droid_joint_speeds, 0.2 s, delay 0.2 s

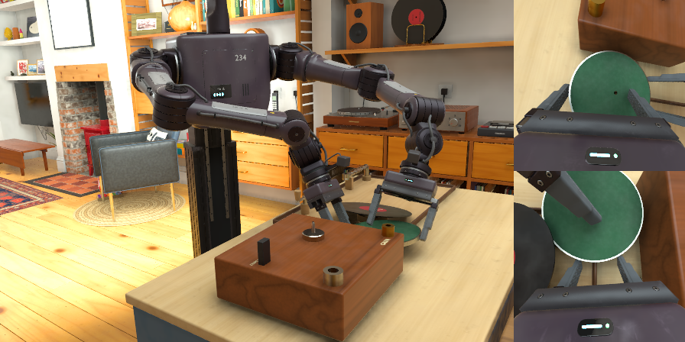R joints 74 5 -97 77 -54 -37 -63, 553 105 791, 49 18 -85, 53 -84 13, 66. L joints 74 35 -83 54 -59 18 -127, 659 182 817, 20 -52 -83, -84 -53 13, 110. Torso joints 685. Base. Camera 1414 -478 1202, -89 38 -24, 41 91 -5

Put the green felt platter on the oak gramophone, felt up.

[0.02, -0.07, -0.07, -0.14, 0.22, 0.02, -0.15, 0.40, 0.05, 0.00, -0.02, -0.09, 0.06, 0.02, -0.10, 0.00, 0.000, 0.000, 0.000, 0.00]
